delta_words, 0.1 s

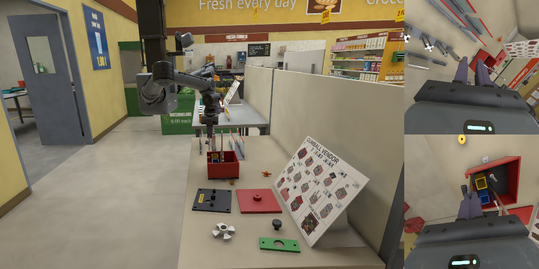R 30 419 1229, -3 100 0, 99 3 -10, 4. L 107 354 1556, 28 82 -50, 40 -57 -72, 20. Base. Camera 631, -1 32 95, 100 3 0

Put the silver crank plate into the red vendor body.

R left 8 down 13 near 7 ccw 5 tipright 1 close 4 L right 0 tipaway 0 B500500500
